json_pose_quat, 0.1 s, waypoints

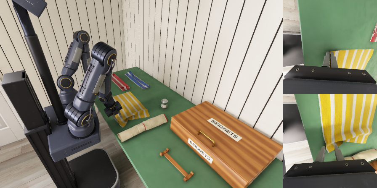R 305 -116 61, 30 -1 -95, 95 -2 30, 30. L 317 232 22, 34 0 -94, 94 0 34, 2. Base. Camera 14 -899 794, 44 71 -55, 85 -53 -1
{"right": {"position": [0.305, -0.116, 0.061], "rotation": [0.111, 0.707, 0.690, 0.107], "gripper": 0.030}, "left": {"position": [0.317, 0.232, 0.022], "rotation": [0.124, 0.696, 0.697, 0.122], "gripper": 0.002}, "base": [0.000, 0.000, 0.000]}

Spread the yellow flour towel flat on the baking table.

{"right": {"position": [0.326, -0.118, 0.070], "rotation": [0.091, 0.716, 0.686, 0.090], "gripper": 0.057}, "left": {"rotation": [0.121, 0.696, 0.697, 0.124]}}
